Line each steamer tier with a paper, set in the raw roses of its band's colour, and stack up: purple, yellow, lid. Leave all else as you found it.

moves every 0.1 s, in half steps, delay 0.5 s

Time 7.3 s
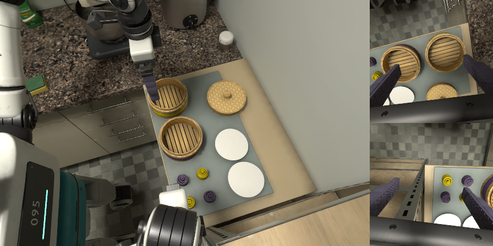C566 R491644244500600500483500599128e471587172 L470632342500600500483500599128e398571363

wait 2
L498500503500496500500
L494498511498492499500
L493496517498488496500
L489496522496482495500
L485498527495476494500
L482498531493472492500e460512518
L479500535492468494500e455516517
L478504533490464493500e455524521
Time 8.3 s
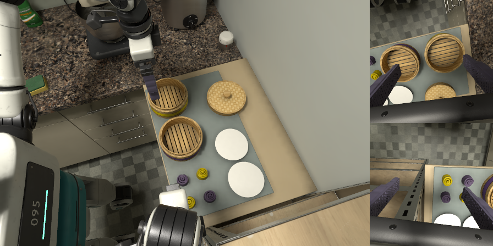C566 R491644244500600500483500599128e471587172 L470632343500600500480500598128e397571364

L477508531486462492500e451534526
L478510526483460493500e451540526
L479516522480460493500e454548526
L482520514478460493500e457554525
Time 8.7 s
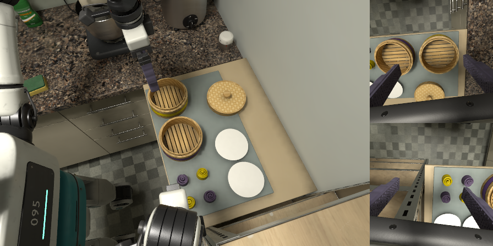C566 R491644244500600500483500599128e471587172 L466631349506600496463506593128e390574368

L486526505475460497500
L492528494472460497500
L500530480470464497500
L506530465468468499500
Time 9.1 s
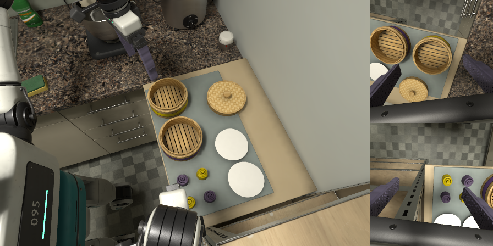C566 R491644244500600500483500599128e471587172 L461632355514598489439518577128e379582373

L513528452466472502500e504576518
L517524440466476505500e518576516
L519522427470482507500e530576513
L519518417472490507500e546574509
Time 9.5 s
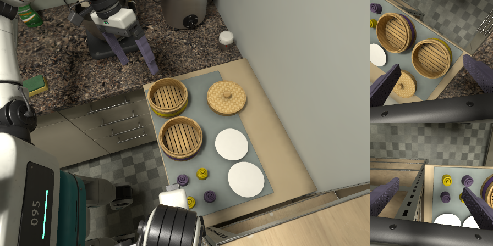C566 R491644244500600500483500599128e471588172 L458638357524594476420533550128e370596379

L518518411476498509500e564580505
L514516406482506511500e569554501
L507516403490512513500e575536496
L499516407499518512500e582528491
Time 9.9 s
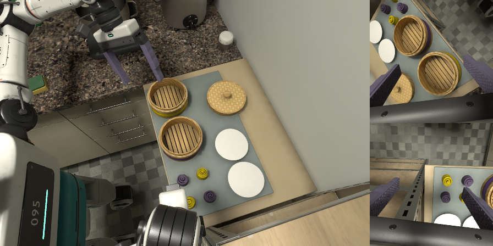C566 R491644244500600500483500599128e471588172 L461644346531586459412542521128e371613383

L493518412506522512500e592520483
L489518420513524510500e590508479
L486518428517526507500e589494474
L485516437521526505500e583480472
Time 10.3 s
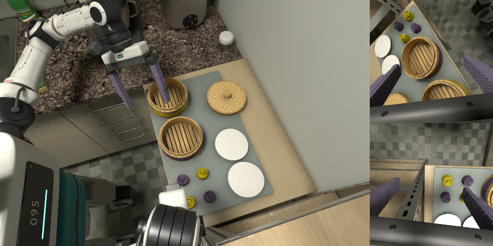C566 R491644244500600500483500599128e471588172 L465648327526579445408538511128e384628384

L485514447525522503500e577474470
L485514459527520500500e568466468
L485514469528520499500e562466466
L488510476528516499500e557460467
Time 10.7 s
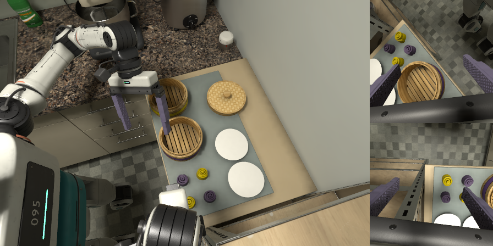C566 R491644244500600500483500599128e471587172 L464653305508584447409527530128e408632379

L489508484528512499500e547458467
L493506492526512495500e537460470
L496506495524510495500e531464471
L497504498521508495500
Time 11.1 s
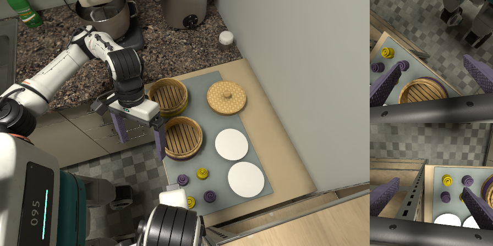C566 R491644244500600500483500599128e471587172 L461656295498592461414518548128e421627374

L499502502518506496500e518470479
L499502502515504496500
L499502502510502497500
L499500502504502498500
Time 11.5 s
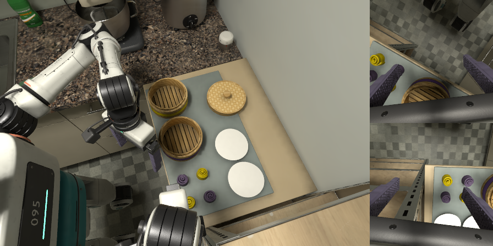C566 R491644244500600500483500599128e471587172 L459658292497598483420508560128e432618367

hold
L500500500500500500500
hold
hold
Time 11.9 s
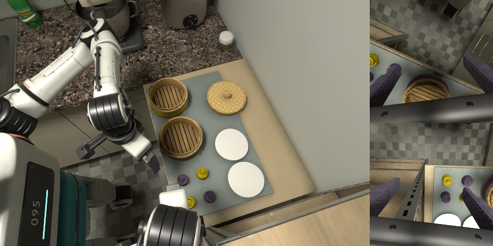C566 R491644244500600500483500599128e471587172 L458658292499600498423501564128e437612362

R497500488 L517504497498498496460e494488505
R493500470 L535508496496494492460e491480506
R488500446 L560512492492490487460e494494505
R482500427 L583516489488488479460
R477500413 L597520490486486475460
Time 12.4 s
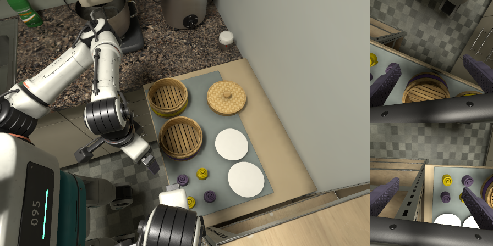C566 R491644244500600500483500599128e471587172 L458658292500600500424500565128e438611361

R476500405 L604522487485484474460
R476500405e457518416 L607522487485484474471
R477500406e453518423 L607522487485484474500
R477500411e452522430 L606522488485482474500
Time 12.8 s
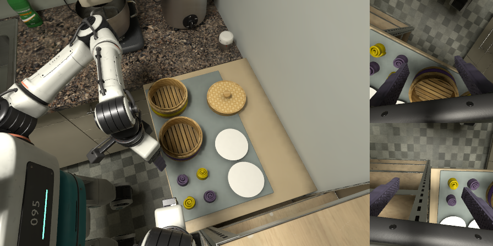C566 R489644235500600500483500599128e470588165 L468661291508600496421509560083e436609362

R478500419e455526440 L606520488485482474500e510538493
R485500439e466522458 L602518490485484474500
R491500461e478512476 L592516490486486475500
L569512494490490480500
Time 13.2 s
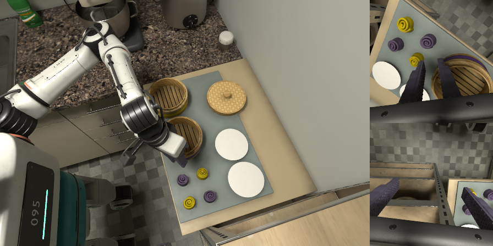C566 R484644214501600501483499599128e462592146 L491665288528595487418530548026e437615362

R498500496 L544508495494494488500
L521502495
hold
L500500500498498499500
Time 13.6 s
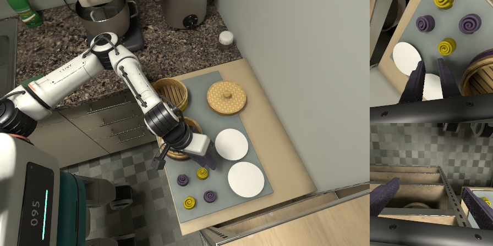C566 R481644199500600501483499599128e452598133 L514670287546587482420550534026e440622360

hold
hold
L514524495500502500500
L526548492
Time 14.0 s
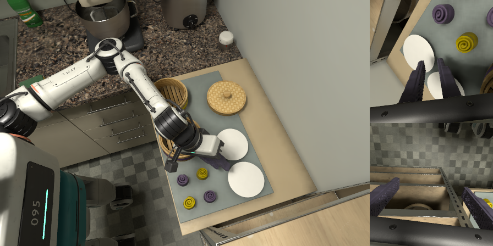C566 R480644197500600500483500599128e451598131 L522671286553582481423557529026e441625358

L530552490
L527542490
L520528493
L514518495
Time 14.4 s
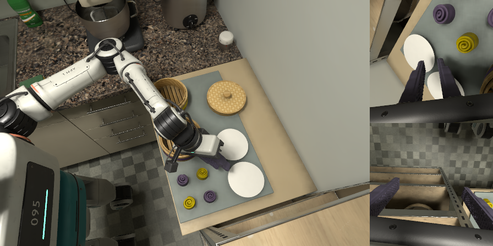C566 R480644197500600500483500599128e451598131 L522672286554582480423557528026e441626358

L515508493
L518500493500500497500
L514486495495500486500e493498510
L506476499492500477500
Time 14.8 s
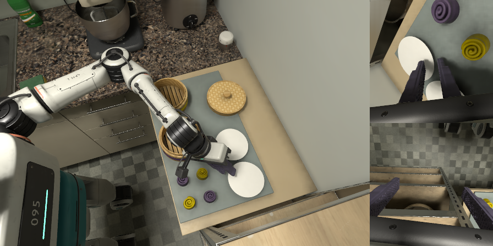C566 R480644197500600500483500599128e451598131 L529682284553582480423557529026e444631355

L502470501490500473500
L501472498489500474500
L501482498492500484500
hold
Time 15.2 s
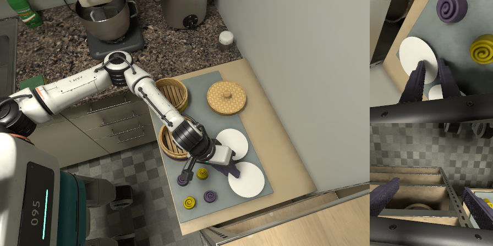C566 R480644197500600500483500599128e451598131 L532683282555581480424559528026e445632352

hold
L500502500500500500474
hold
hold
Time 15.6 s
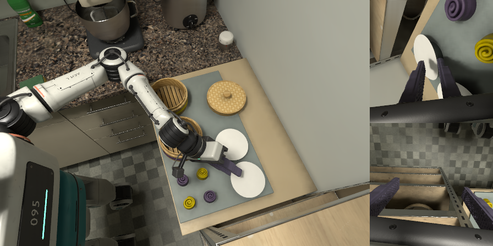C566 R480644197500600500483500599128e451598131 L532678282569568475437574524026e440634358

hold
hold
hold
hold
hold
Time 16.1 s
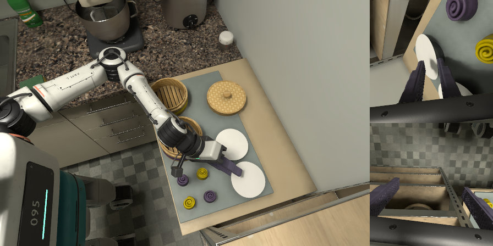C566 R480644197500600500483500599128e451598131 L533677282570567474438575523020e439635359

L500484500
L500466500
L500440500
L499420502e507454500
L489418512
R500498500 L477428528
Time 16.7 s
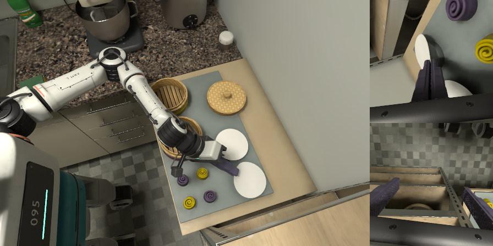C566 R480644197500600500483500599128e451598131 L533677282570567474437575523001e439635359

L463446550
L449468566
L441478576e426486560
L439480579
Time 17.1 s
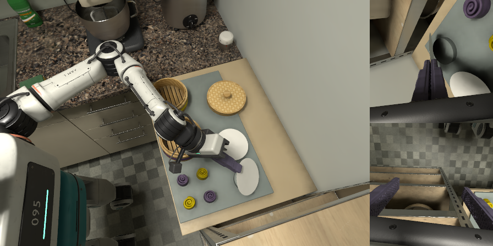C566 R480645197500600500483500599128e451598131 L532663283570566474438575523001e440629359

L439482579
L437484578
L438482581
L438482581
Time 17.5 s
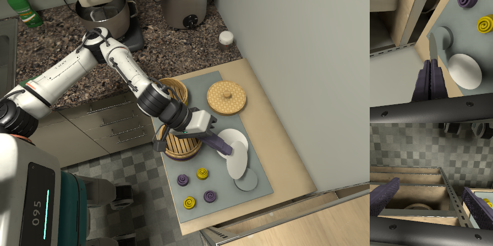C566 R480644197500600500483500599128e451598132 L523652294570566474438575523001e432624368

L438482581
L439482579
L439482579
L439482579
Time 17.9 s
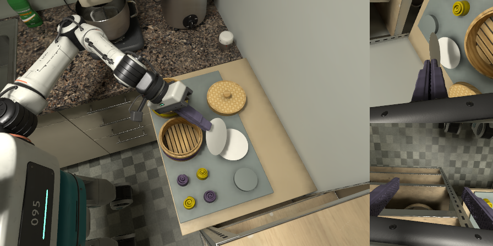C566 R480644197500600500483500599128e451598131 L509648312570566474438575523001e412622379

L439486579
L439492579
L441500576
L447510568e429504482
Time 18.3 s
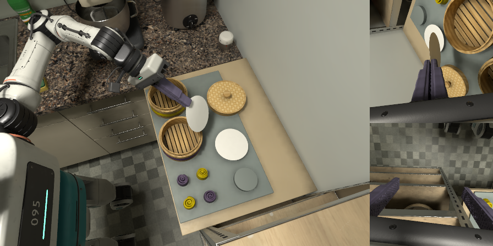C566 R480644197500600500483500599128e451598131 L494644329570566474438575523001e389621384

L462514551
L476510532
L489506514
L496504505
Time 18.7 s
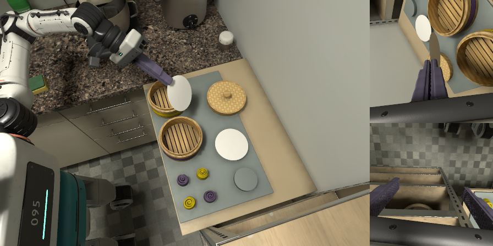C566 R480644197500600500483500599128e451598131 L480641347570566474438575523001e366620382

hold
hold
L499528502502500501500
L496558502
